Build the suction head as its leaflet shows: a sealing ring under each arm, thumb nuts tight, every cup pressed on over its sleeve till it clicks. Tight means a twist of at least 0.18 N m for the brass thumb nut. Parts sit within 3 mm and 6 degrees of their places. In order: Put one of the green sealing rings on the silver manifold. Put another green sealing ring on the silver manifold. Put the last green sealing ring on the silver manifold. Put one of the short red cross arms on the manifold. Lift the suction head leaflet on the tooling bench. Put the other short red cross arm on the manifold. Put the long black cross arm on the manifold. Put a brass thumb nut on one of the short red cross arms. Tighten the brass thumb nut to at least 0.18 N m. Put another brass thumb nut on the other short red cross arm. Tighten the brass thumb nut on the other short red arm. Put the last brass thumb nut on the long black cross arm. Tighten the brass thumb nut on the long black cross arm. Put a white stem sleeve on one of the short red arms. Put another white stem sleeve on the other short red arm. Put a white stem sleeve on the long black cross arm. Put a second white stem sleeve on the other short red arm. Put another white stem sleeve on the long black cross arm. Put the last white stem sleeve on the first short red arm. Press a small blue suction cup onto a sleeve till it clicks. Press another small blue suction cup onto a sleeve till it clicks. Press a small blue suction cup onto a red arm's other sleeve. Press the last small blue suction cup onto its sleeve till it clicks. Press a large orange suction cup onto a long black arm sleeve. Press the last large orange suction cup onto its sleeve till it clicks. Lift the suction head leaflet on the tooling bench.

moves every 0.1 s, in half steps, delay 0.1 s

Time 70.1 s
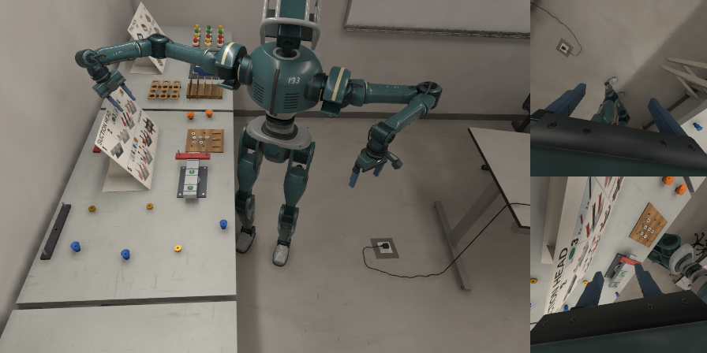C546 R376708543549587499565464567055e401670597 L606722469500600500414500449110e659662522

R453484482497570480500
R452486483496566482500
R449488483493560484500
R446496483493550487500
R446506486494536492500
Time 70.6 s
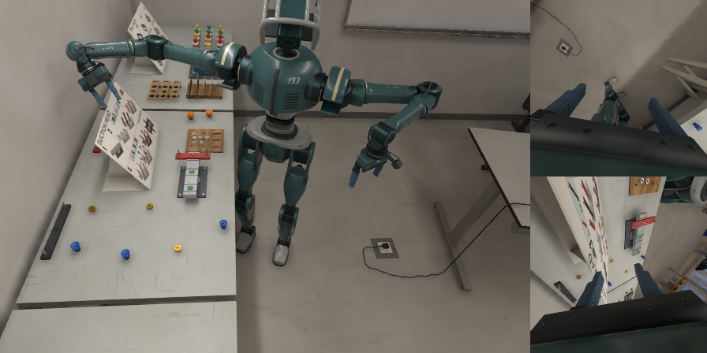C546 R363704538552578464585453522055e400670594 L606722469500600500414500449110e659662522

R460516489496520496500
R480520494499508499500
R493514499
hold
hold
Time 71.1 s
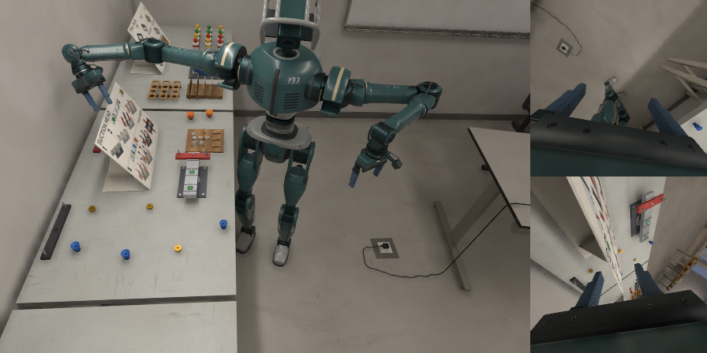C546 R356708536549575456586450511055e399671588 L606722469500600500414500449110e659662522

R503512500
R506526500
R510540501
R513546501500502500500
R513542501
